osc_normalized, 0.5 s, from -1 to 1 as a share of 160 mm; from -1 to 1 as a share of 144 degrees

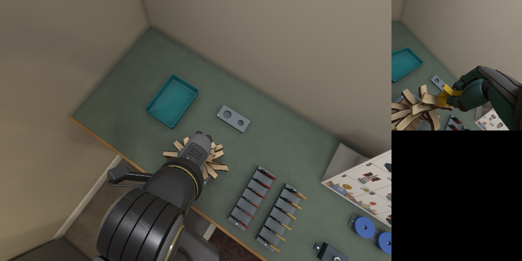R 367 137 352, 0 1 -100, 100 0 0, 7, tips 12 28 104, 17 47 105, 3 47 105. Base. Camera 333 113 729, 19 13 -97, 57 -82 0

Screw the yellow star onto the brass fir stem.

[0.008, -0.014, 0.001, -0.001, 0.002, -0.294, 1.00, 0.000, 0.000, 0.000, 0.000, 0.000, 0.000, 0.002, -0.009, 0.002, 0.000, 0.000, 0.000]
